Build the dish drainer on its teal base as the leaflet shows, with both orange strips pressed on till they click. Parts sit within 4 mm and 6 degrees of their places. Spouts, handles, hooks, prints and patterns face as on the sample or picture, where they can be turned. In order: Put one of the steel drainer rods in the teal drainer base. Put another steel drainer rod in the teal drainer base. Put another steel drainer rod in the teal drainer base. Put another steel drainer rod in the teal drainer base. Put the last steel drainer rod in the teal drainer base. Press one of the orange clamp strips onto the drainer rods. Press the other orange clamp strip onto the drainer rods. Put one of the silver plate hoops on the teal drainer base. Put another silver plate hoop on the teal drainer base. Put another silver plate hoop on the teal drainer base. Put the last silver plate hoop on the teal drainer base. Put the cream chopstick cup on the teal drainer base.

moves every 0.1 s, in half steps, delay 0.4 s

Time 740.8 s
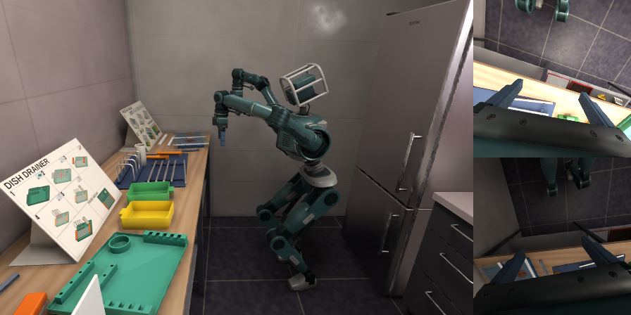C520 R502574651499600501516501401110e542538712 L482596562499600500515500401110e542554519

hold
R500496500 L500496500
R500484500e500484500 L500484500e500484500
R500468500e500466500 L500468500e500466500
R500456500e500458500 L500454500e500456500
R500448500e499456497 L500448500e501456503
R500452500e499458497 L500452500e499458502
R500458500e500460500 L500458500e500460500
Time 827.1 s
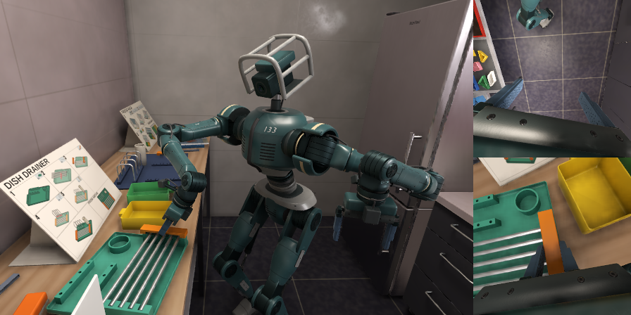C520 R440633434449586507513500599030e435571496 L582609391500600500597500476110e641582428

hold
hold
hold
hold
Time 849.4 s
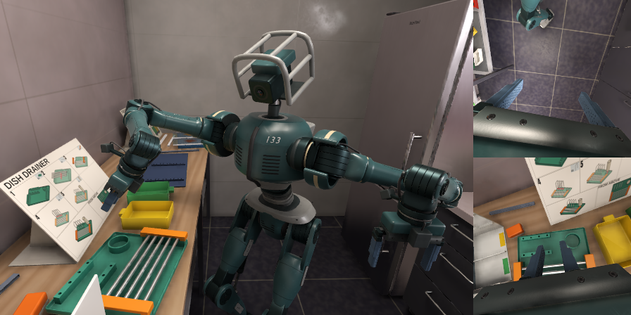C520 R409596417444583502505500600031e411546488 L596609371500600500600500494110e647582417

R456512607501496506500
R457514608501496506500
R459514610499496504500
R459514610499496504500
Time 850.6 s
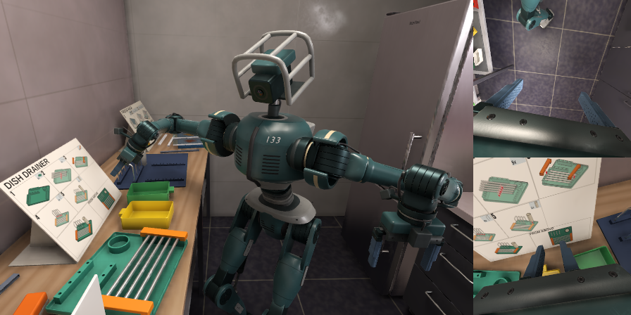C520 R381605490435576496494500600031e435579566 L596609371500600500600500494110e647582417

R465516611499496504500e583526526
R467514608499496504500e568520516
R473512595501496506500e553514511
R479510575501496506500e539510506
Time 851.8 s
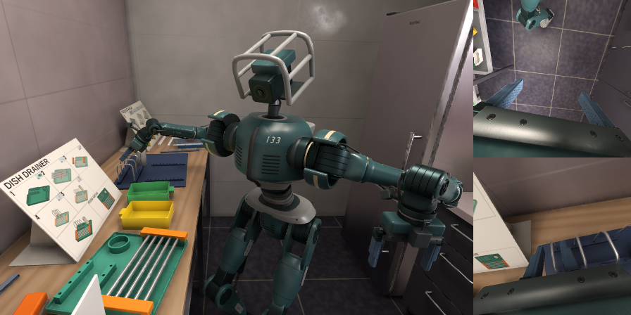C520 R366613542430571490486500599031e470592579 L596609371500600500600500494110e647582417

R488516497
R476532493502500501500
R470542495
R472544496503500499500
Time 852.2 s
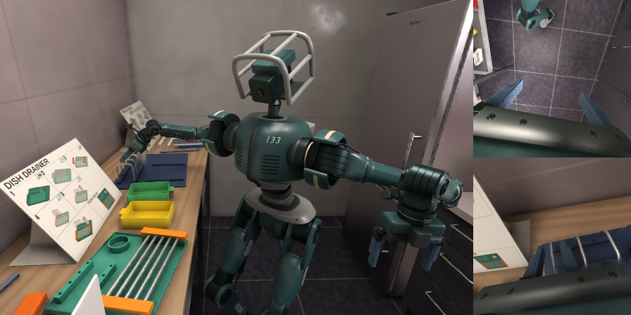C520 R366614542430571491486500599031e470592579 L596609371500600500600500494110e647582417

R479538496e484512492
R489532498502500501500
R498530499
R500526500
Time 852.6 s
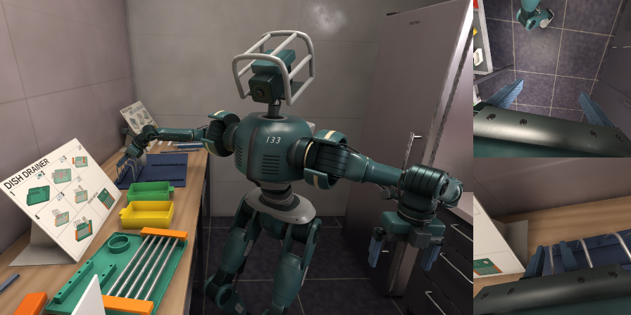C520 R360623541430571491486498599031e466593578 L596609371500600500600500494110e647582417

R500514500
R500504500
hold
R500500500500500500470
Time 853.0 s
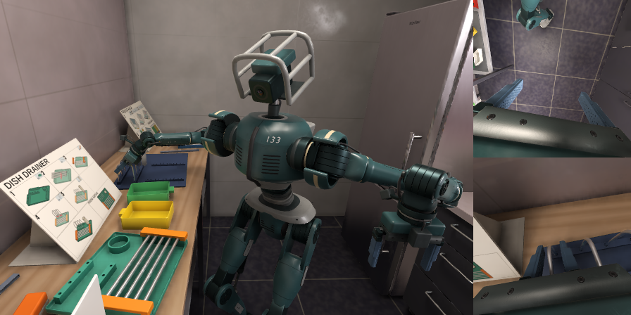C520 R358629541429570492486497599031e465595577 L596609371500600500600500494110e647582417

hold
hold
hold
hold
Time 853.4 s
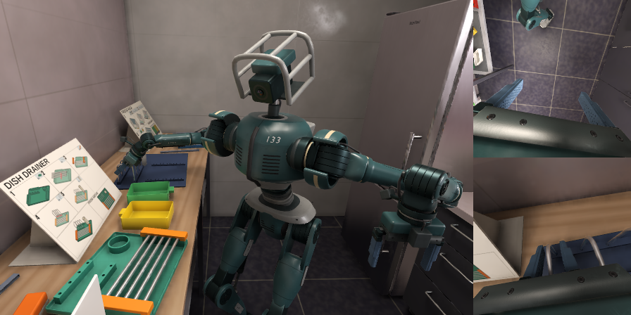C520 R358630541429570492486497599030e465595577 L596609371500600500600500494110e647582417

hold
hold
hold
R500476500
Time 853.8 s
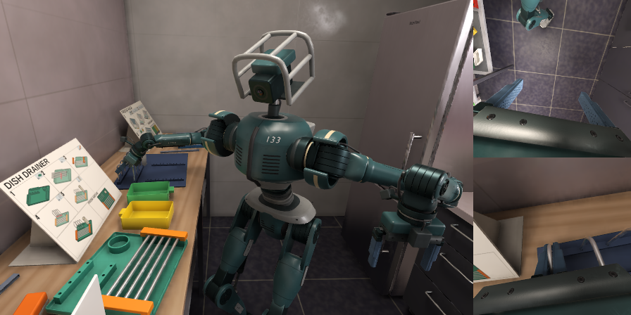C520 R358630541429570492486497599005e465595577 L596609371500600500600500494110e647582417

R500450500
R501428496e491486503
R502416489e484484502
R505410477500502500500e477482499
R509408461e466476497
R514418439500502500500e457474493
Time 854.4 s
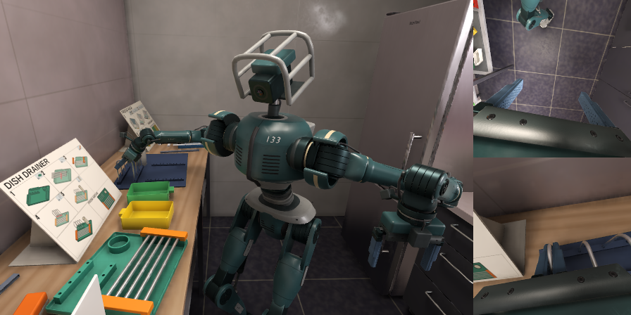C520 R358620540429570492486497599005e464593578 L596609371500600500600500494110e647582417

R519432424498504499500e448480485
R523448414
R524460408500504500500
R525472404500506500500
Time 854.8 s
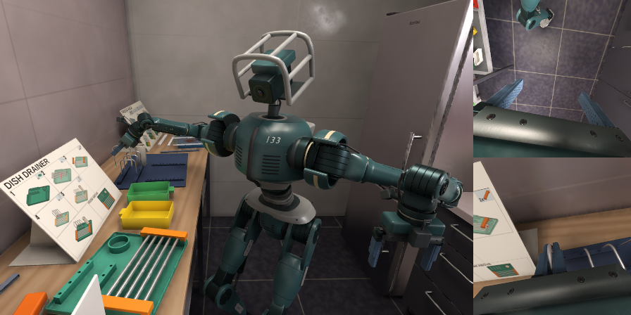C520 R361600532429570493487498599005e457588577 L596609371500600500600500494110e647583417

R526482399
R527492398498504499500
R527498398498506499500
R528504399
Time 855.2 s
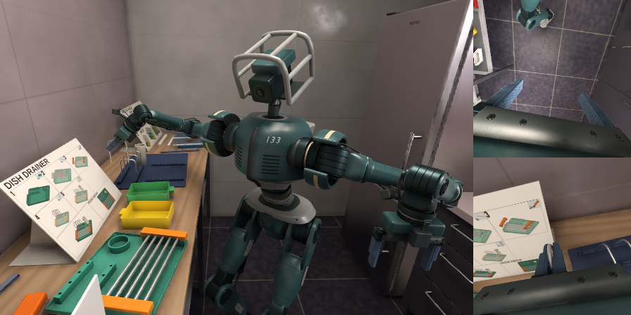C520 R365591515429570495491498600005e447583574 L596608371500600500600500494110e647582417

R527508401499504497500
R527512401498506499500
R527516398500506500500
R527518401500504500500
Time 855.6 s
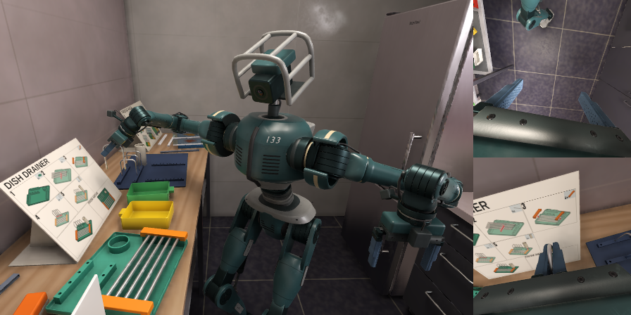C520 R371589492429570497495499600005e431574564 L596609371500600500600500494110e647582417

R527520401498504499500e456464404
R527520401498504499500
R526520402500504500500
R527524401500504500500
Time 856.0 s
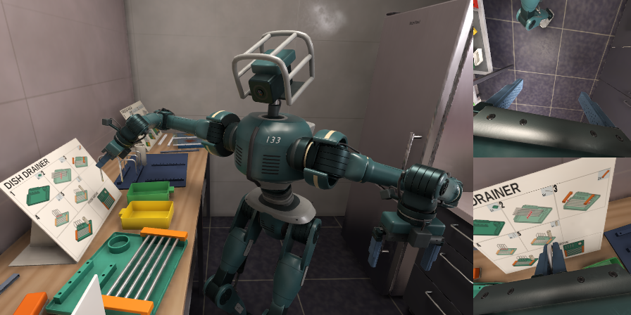C520 R376592469429570500499498600005e416566546 L596609371500600500600500494110e647582417

R527524401498504499500
R527524401498504499500
R526526402500504500500e507494387
R526528402499504502500
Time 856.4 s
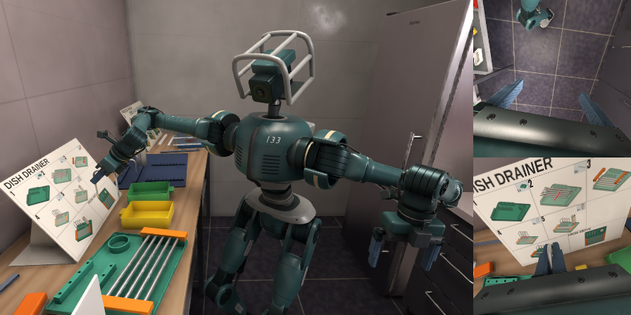C520 R383598444429570503503499600005e406559516 L596608371500600500600500494110e647582417

R526528402497504501500
R528530403498504499500
R527530405498504499500
R525532404
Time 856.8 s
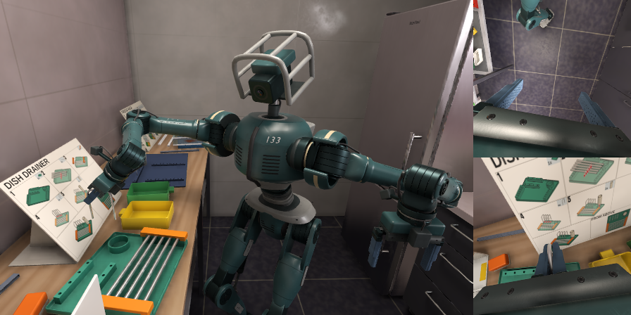C520 R388603422429570505507499600005e407558491 L596609371500600500600500494110e647582417

R523532407499502502500
R520526422499504502500
R516522439
R509516461
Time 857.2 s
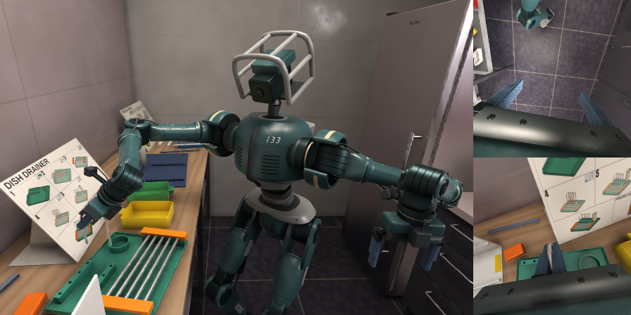C520 R393609403430571507510500600005e413561474 L596608371500600500600500494110e647582417

R504512479
R501510491
R499508497
R500506500500502500500
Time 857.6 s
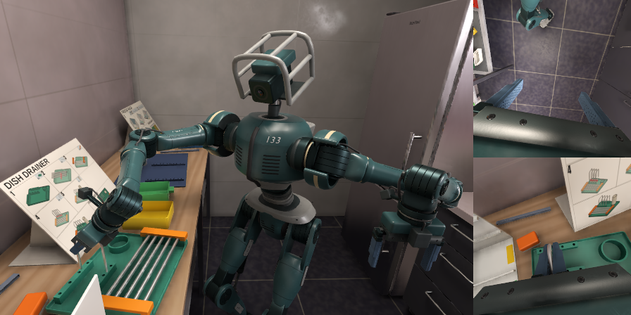C520 R398616386430571509512500599005e424567455 L596609371500600500600500494110e647582417

hold
R500502500
hold
hold
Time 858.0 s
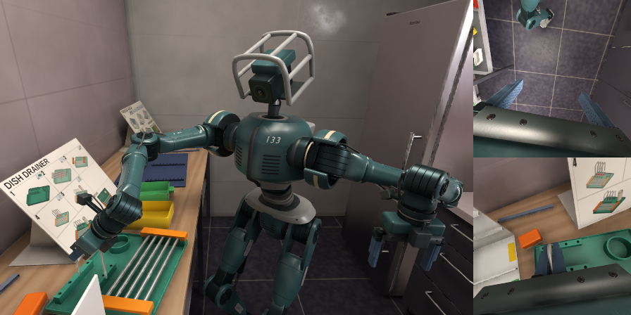C520 R398618385430571509513500599005e425568454 L596608371500600500600500494110e647582417

hold
R485504486
R470512473
R463516466
R463516466
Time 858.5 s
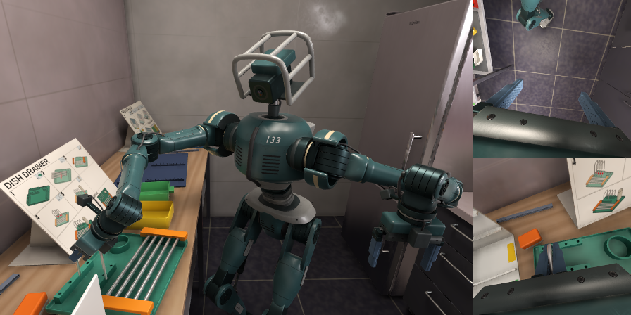C520 R398618385430571509513500599005e426568454 L596609371500600500600500494110e647582417

R473516475
R485516486
R494516494
R498516496
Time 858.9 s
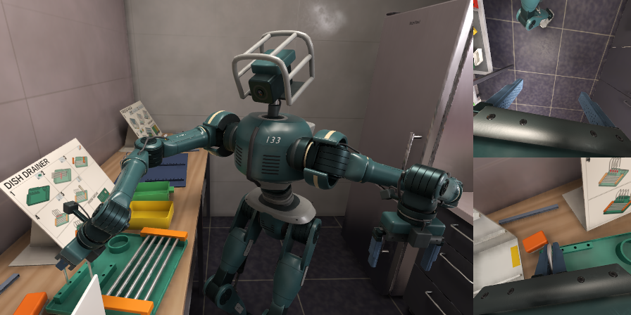C520 R390621379430571509513500599005e432571448 L596609371500600500600500494110e647582417

R501518498
R500518500
R500512500
hold
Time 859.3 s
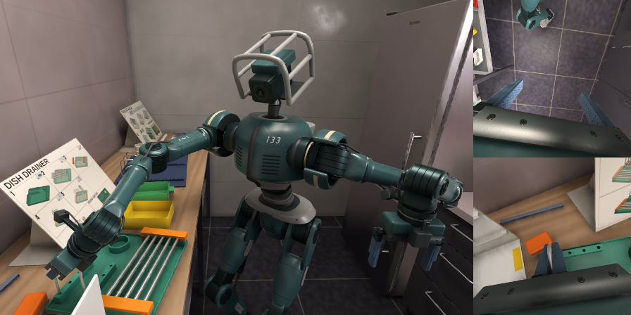C520 R388625377430571509513500599005e435574445 L596608371500600500600500494110e647582417

hold
hold
R500508500
R500516500
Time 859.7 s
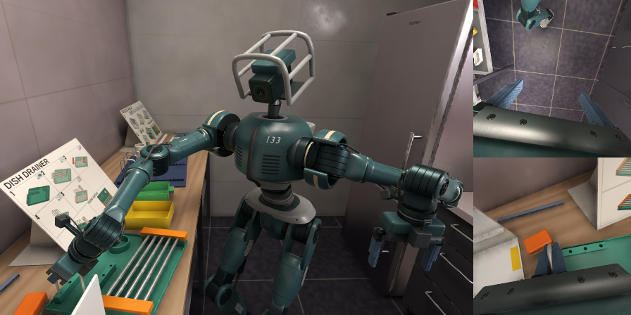C520 R389627376430571509513500599005e436575445 L596609371500600500600500494110e647582417

R500518500
R499516502
R499512502
hold
hold
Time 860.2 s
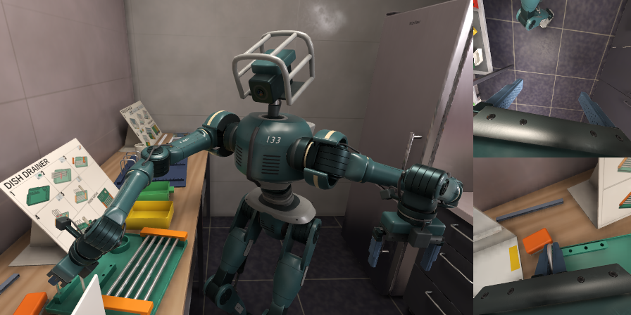C520 R389629376430571509513500599005e436577445 L596609371500600500600500494110e647582417

R497506501
R497502501501500498513
hold
R500500500
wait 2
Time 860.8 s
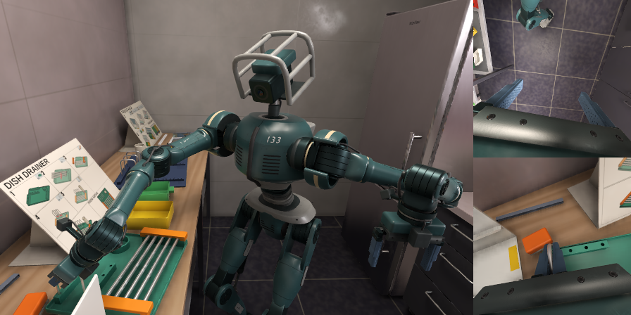C520 R389629376430570509513500599005e436577445 L596609371500600500600500494110e647582417

hold
R500476500
R500450500
R499436502
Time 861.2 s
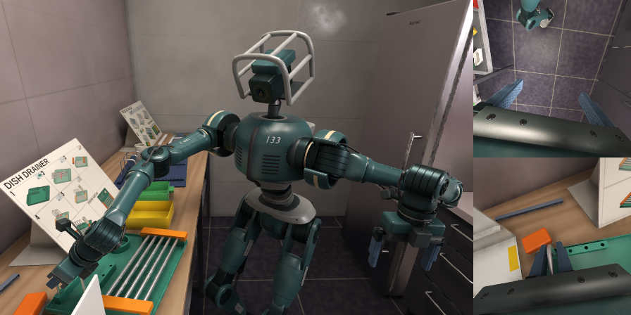C520 R388629377430571509513500599018e436577445 L596608371500600500600500494110e647582417

R500436500500500500512
R498438499
R499442502
R498460513
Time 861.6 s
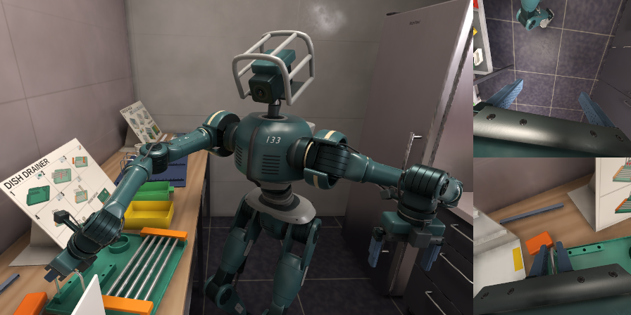C520 R388622377430571509513500599018e435574445 L596608371500600500600500494110e647582417

R495478530
R489490560500498500500
R486498587500496500500
R484502604500496500500
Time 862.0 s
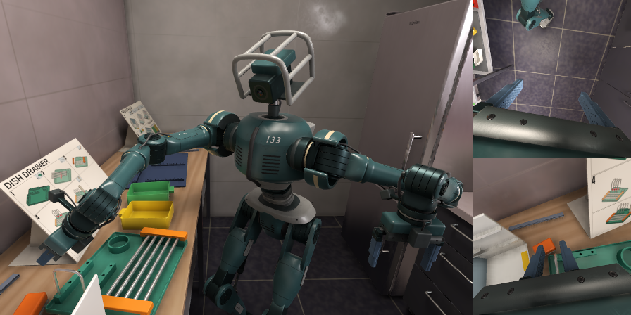C520 R388609378430571509513500599030e432565448 L596609371500600500600500494110e647582417

R483502609500496500500
R483502609501496498500e447486609
R482502608501496498500
R483502609501496498500
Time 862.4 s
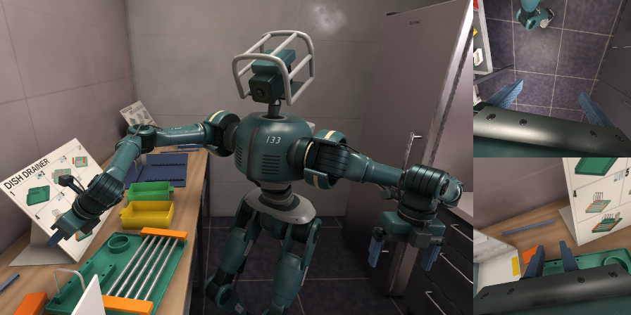C520 R386607395429570507510501599030e417562466 L596608371500600500600500494110e647582417

R483504609501496498500
R483504609501496498500
R483504609500496500500
R482504608500496500500
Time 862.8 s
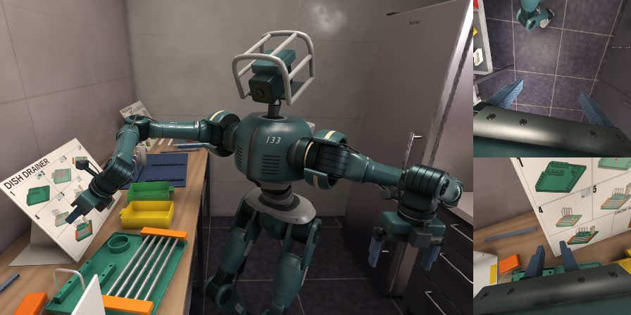C520 R383607416429570504507501600030e409560484 L596609371500600500600500494110e647582417

R483504606503496499500
R483504606503496499500
R483504606500496500500
R482504608500496500500
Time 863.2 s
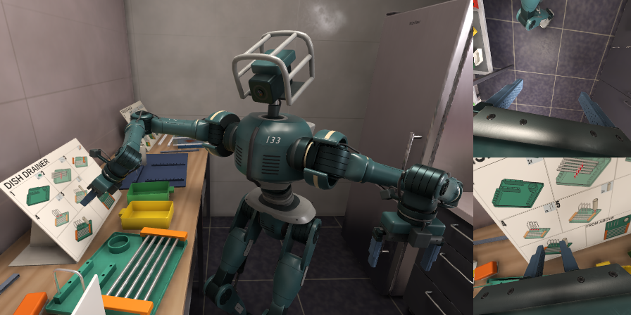C520 R379608443429571501503501600030e406562517 L596609371500600500600500494110e647582417

R483502606500496500500
R485504607500496500500
R485504607500496500500e581530599
R482504608500496500500e587534586
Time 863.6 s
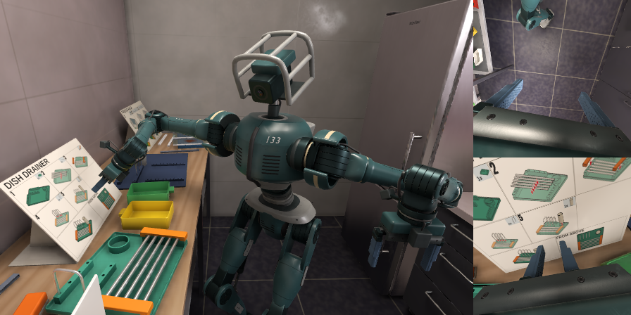C520 R376609464429571499500500600030e411566536 L596609371500600500600500494110e647582417

R482504608500496500500e594536579
R483506606502496501500
R483504606502496501500
R482504608500496500500
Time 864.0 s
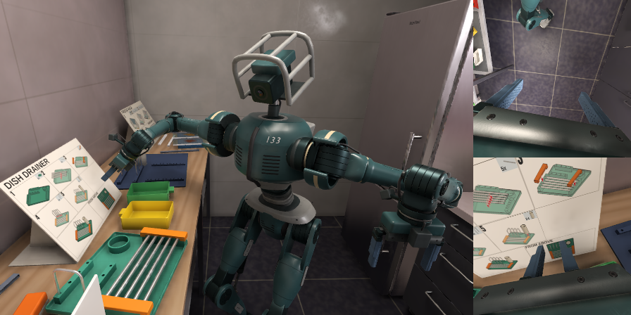C520 R372610488429571497496500600030e427572560 L596609371500600500600500494110e647582417

R482504610499496502500
R483504609499496502500e577512525
R483504606502496501500e564508519
R483504606502496501500e552500512
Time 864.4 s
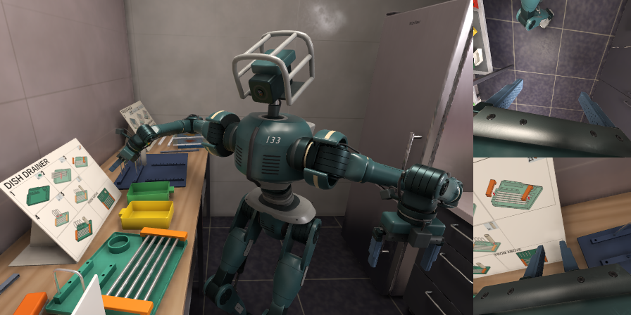C520 R368611515430571494492500600030e453578577 L596609371500600500600500494110e647582417

R483504606500496500500e544498510
R486504591500496500500e530498505
R488504573e519500503
R491504549502498501500
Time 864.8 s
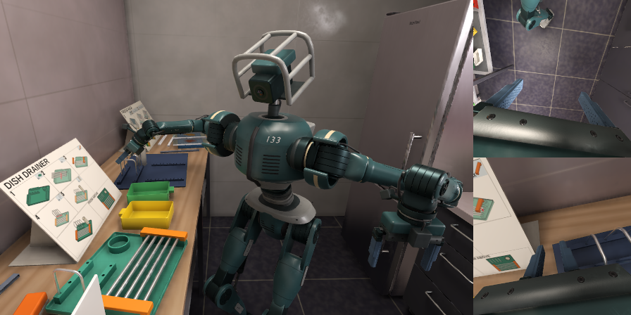C520 R365612536429570492489500599030e465580581 L596609371500600500600500494110e647582418

R496506528
R500508512
R501508503
R500506500
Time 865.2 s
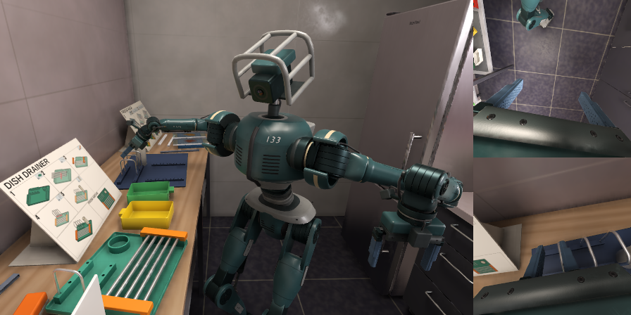C520 R362613554430570490486501599030e472579582 L596608371500600500600500494110e647582417

R500504500
hold
hold
R489516498503500499500
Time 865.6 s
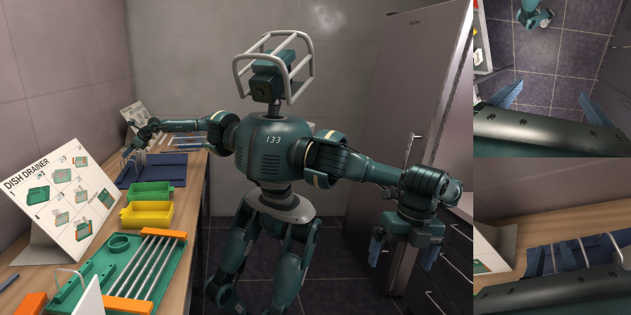C520 R362615557430570490486500599030e473580583 L596609371500600500600500494110e647582417

R478532497
R473540497503500499500
R476542496504500501500
R483536496
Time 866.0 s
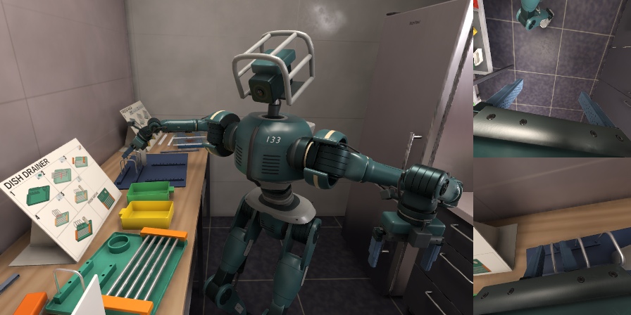C520 R361617557430570490486499599030e472580582 L596609371500600500600500494110e647582417

R493532500e491512496
R499528502e499516497
R500522500
R500514500
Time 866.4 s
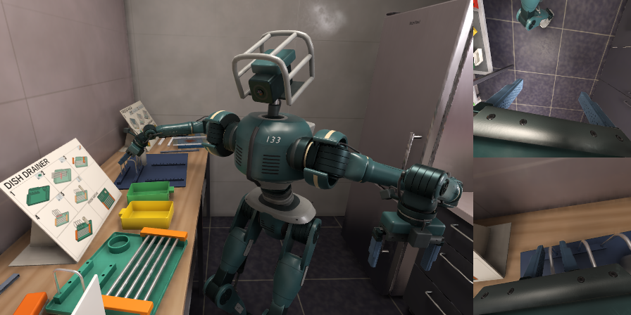C520 R356625556430570492486497599030e467581581 L596609371500600500600500494110e647582417

hold
hold
R501498498500500500470
hold
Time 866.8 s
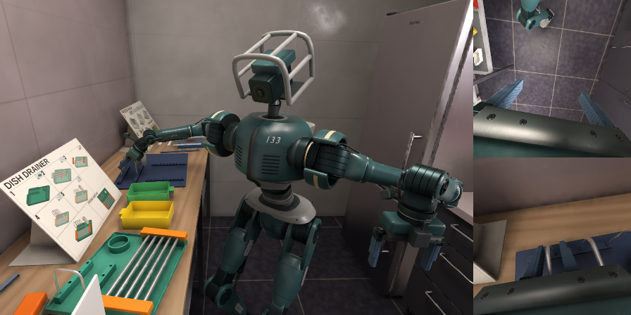C520 R356630556430570492486497599030e467583581 L596608371500600500600500494110e647582417

hold
hold
hold
hold
